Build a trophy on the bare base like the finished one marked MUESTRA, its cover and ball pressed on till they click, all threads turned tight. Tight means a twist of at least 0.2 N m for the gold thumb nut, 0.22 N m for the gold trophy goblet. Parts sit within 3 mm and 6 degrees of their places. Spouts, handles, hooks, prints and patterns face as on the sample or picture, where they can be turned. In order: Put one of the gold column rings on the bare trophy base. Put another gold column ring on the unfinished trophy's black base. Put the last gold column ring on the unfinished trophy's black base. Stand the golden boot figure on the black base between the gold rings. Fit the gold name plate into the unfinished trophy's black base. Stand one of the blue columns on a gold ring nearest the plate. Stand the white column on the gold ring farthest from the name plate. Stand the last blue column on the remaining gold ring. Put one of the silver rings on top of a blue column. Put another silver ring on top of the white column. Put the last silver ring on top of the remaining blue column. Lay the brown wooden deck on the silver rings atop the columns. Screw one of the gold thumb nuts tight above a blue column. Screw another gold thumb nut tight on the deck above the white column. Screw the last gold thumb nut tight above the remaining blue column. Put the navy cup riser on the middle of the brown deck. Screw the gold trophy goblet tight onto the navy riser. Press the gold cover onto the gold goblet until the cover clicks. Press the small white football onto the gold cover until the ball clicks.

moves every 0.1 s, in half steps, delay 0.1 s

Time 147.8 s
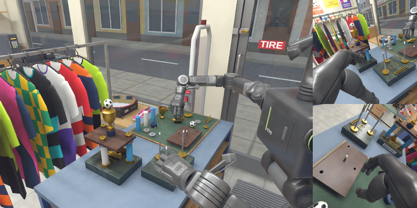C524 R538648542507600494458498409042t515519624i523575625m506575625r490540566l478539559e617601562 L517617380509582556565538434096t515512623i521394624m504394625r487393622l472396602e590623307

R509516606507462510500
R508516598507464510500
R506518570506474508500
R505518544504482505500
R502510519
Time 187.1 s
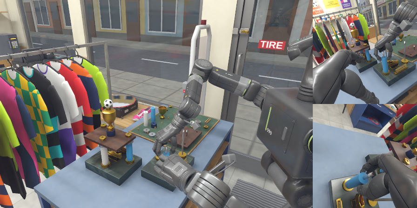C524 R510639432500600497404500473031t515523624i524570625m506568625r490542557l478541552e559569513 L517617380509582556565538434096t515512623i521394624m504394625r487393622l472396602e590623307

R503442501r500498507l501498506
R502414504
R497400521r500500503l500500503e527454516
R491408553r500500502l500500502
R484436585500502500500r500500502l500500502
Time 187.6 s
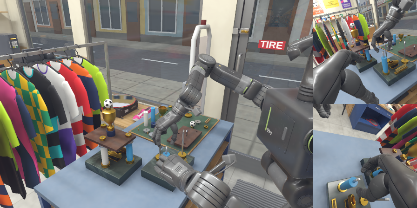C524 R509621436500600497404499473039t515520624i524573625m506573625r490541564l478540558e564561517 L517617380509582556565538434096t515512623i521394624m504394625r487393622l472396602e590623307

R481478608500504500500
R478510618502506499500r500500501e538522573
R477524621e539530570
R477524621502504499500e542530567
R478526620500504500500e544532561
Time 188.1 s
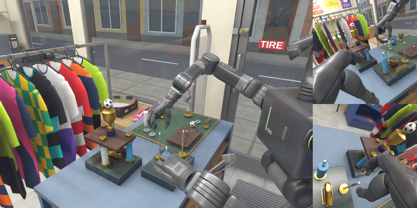C524 R504621463501600498403500476039t515520624i524573625m506573625r490541566l478539559e574566534 L517617380509582556565538434096t515512623i521394624m504394625r487393622l472396602e590623307

R478524618500504500500
R478524618501504502500
R476524619503504501500
R476524619503504501500
R476524619502506499500e531524530
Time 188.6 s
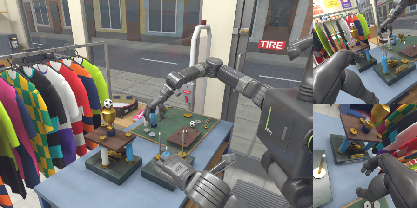C524 R498628492500600499402500479039t515520624i524573625m506573625r490541566l478539559e584575546 L517617380509582556565538434096t515512623i521394624m504394625r487393622l472396602e590623307

R478524618e530522526
R478524618500504500500e525520521
R478524618501504502500
R478524618501506502500
R477524617
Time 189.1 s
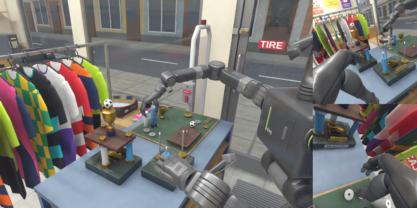C524 R492634521500600499401500483039t515520624i524573625m506573625r490541566l478539559e589580551 L517617380509582556565538434096t515512623i521394624m504394625r487393622l472396602e590623307

R478524618502504499500
R477522617503504501500
R478522614503504501500e482516491
R477522608501504502500e473514484
R483520587e468518484
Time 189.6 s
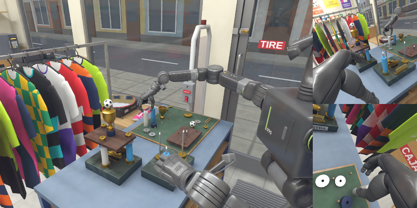C524 R486640549500600499401500486039t515520624i524573625m506573625r490541566l478539559e586585550 L517617380509582556565538434096t515512623i521394624m504394625r487393622l472396602e590623307

R488522560503502501500
R495516533
R499508512
hold
hold
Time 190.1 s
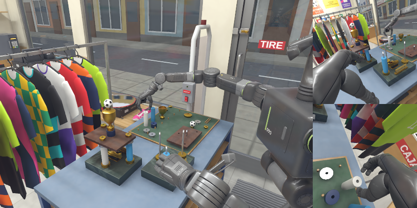C524 R484644558500600500401500487039t515520624i524573625m506573625r490541566l478539559e583589548 L517617380509582556565538434096t515512623i521394624m504394625r487393622l472396602e590623307

hold
hold
hold
R503496497
R504496494
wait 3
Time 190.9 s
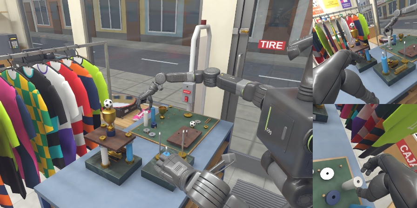C524 R484644557500600500401500487039t515520624i524573625m506573625r490541566l478539559e583588548 L517617380509582556565538434096t515512623i521394624m504394625r487393622l472396602e590623307

R505510497
R506526495
R507536497
R505534496
R504520498
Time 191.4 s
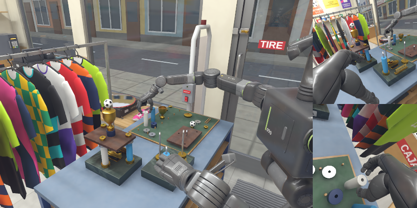C524 R484650557500600500401500487039t515520624i524573625m506573625r490541566l478539559e584591549 L517617380509582556565538434096t515512623i521394624m504394625r487393622l472396602e590623307

hold
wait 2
R501496497500502500500t500506500i499494500m500495500
Rt500512500i499489500m500489500
R501498497500500500500t500512500i500489500m500488500
Rt501505499i500498499m500498499
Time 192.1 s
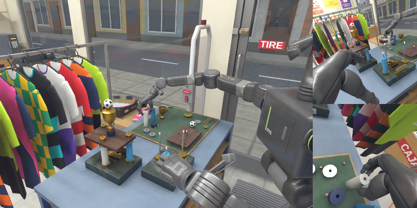C524 R484651557500600500401500488025t515527625i524566626m506566626r490541566l478539559e584591548 L517617380509582556565538434096t515512623i521394624m504394625r487393622l472396602e590623307

Rt502512496i499496498m500498498r500500498l501500498
Rt502520493i498493497m500495496r500500497
R502496499i499491497m500492497r500500497l501500497
Ri499488497m500491497r500500497
Rr500500497l501500498
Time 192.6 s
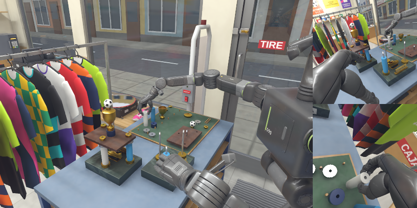C524 R484651557500600500401500488022t515530624i524567625m506566625r490541563l479539557e584591548 L517617380509582556565538434096t515512623i521394624m504394625r487393622l472396602e590623307

Rr500500497l500500498
Rr500500497l500500498
R504494498
R504480498t502518495r500501497l500501498
R503460497
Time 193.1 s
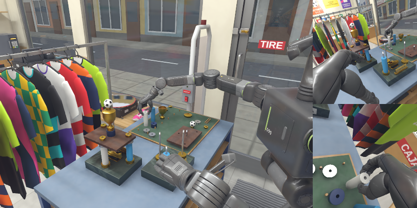C524 R485651557500600500401500488022t515529624i524566625m506565625r490540559l479539554e584591549 L517617380509582556565538434096t515512623i521394624m504394625r487393622l472396602e590623307

R504434485
R508420465i498490497r499501499l500501499e514462507
R514422436500498500500e522458510
R521438411e522460510
R525448392
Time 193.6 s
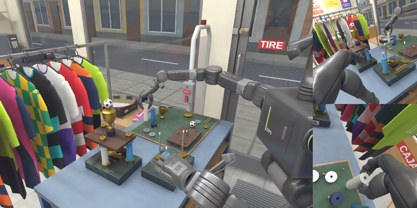C524 R486636549500600500401500487022t515529624i524566625m506565625r490542556l478541552e588583551 L517617380509582556565538434096t515512623i521394624m504394625r487393622l472396602e590623307

R523448388500498500500
R523450388
R522450391
R524448390499496498500
R524448390e491464485
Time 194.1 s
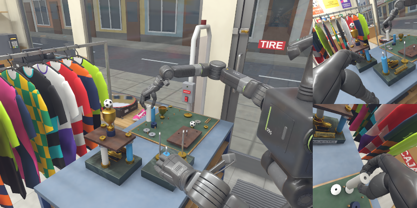C524 R491625523500600500401500486022t515529624i524566625m506565625r490542556l478541552e590577550 L517617380509582556565538434096t515512623i521394624m504394625r487393622l472396602e590623307

R525450392
R525450392500498500500
R525448392
R522448391498498501500
R522450391498498501500e474458463
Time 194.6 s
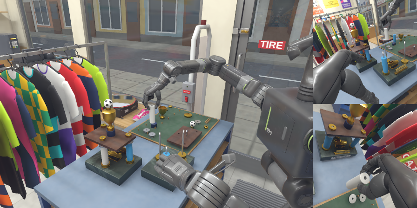C524 R497613496500600500401500484022t515529624i524566625m506565625r490542556l478541552e585568545 L517617380509582556565538434096t515512623i521394624m504394625r487393622l472396602e590623307

R525450392500496500500e471454456
R526450393e471452452
R523450392e469456446
R522458395500498500500e470460444
R521470407e474468448
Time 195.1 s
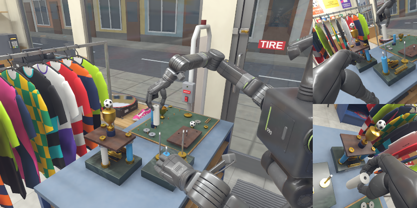C524 R502601470500600500402500482022t515529624i524566625m506565625r490542556l478541552e578558533 L517617380509582556565538434096t515512623i521394624m504394625r487393622l472396602e590623307

R516492435498498501500e481482465
R509514467
R505518491
hold
hold
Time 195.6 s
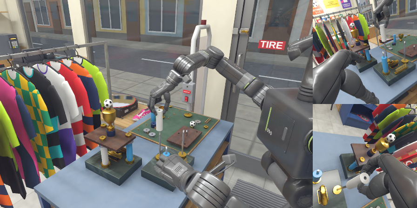C524 R504602458500600500402500481022t515529624i524566625m506565625r490542556l478541552e575556528 L517617380509582556565538434096t515512623i521394624m504394625r487393622l472396602e590623307

R502498504
hold
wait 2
R502498504
R503498505
hold
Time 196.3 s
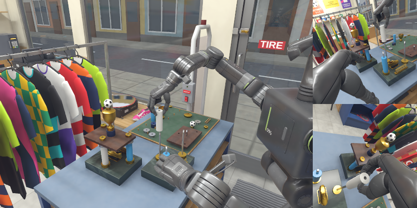C524 R504602459500600500402500481022t515529624i524566625m506565625r490542556l478541552e575556528 L517617380509582556565538434096t515512623i521394624m504394625r487393622l472396602e590623307

hold
hold
R504506500497500499500
R508512498496500500500
R507516501496500500500
R505512502
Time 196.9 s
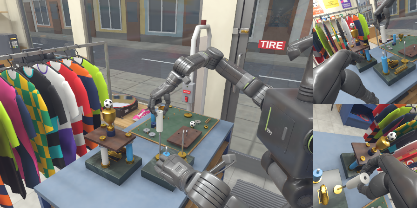C524 R505604459500600498402500481022t515529624i524566625m506565625r490542556l478541552e575557530 L517617380509582556565538434096t515512623i521394624m504394625r487393622l472396602e590623307

R503512503
R503510501
hold
Ri498489497m500493498r500501499l500501499
hold
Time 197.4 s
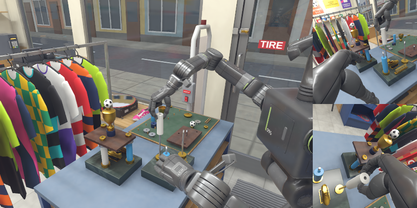C524 R505606459500600497402500481022t515529624i524566625m506565625r490542556l478541551e575558530 L517617380509582556565538434096t515512623i521394624m504394625r487393622l472396602e590623307

hold
R503510501
R503524501
R503538501
R503548503
